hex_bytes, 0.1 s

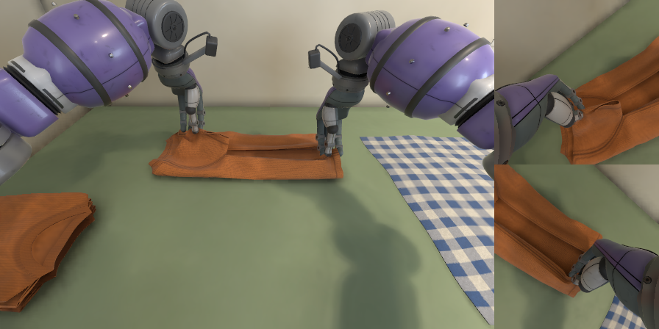R 178 285 398, -1 83 -56, 1 56 83, 0, tips 16 46 121, 23 53 125, 5 54 125, -12 49 122. L -122 258 452, 0 96 -28, 0 -28 -96, 0, tips 17 -45 122, 26 -56 125, 5 -55 124, -12 -52 121. Base. Head 0 39. Camera 1132, 0 63 78, 100 0 0

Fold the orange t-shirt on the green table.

7FA8287FA7EC8007FFFFF8008008008008008008008008008008008008047CB825800800800FFF800800800800800800800800800800800800800800800800800
